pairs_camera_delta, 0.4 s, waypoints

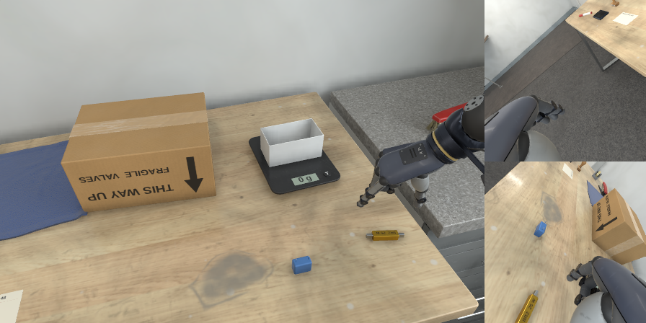R 278 76 703, 6 67 74, -100 0 8, 62, tips 15 -5 124, 15 99 125, 6 43 75, -10 40 66, -21 39 60. L 173 245 221, 5 76 65, 97 -19 14, 96, tips 15 12 123, 21 -106 124, 4 -106 125, -13 -107 122, -28 -104 102. Camera 619, -5 -76 -65

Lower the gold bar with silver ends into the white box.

R: position x=+4 y=+25 z=+2 rotation rx=+0.6 ry=-3.2 rz=-1.6 grip=-1 thumb thumb_x=+0 thumb_y=+0 thumb_z=+0 index index_x=+0 index_y=-1 index_z=+0 middle middle_x=+0 middle_y=+0 middle_z=+0 ring ring_x=+0 ring_y=+0 ring_z=+0 little little_x=+0 little_y=+0 little_z=+0 | L: position x=+0 y=+0 z=+1
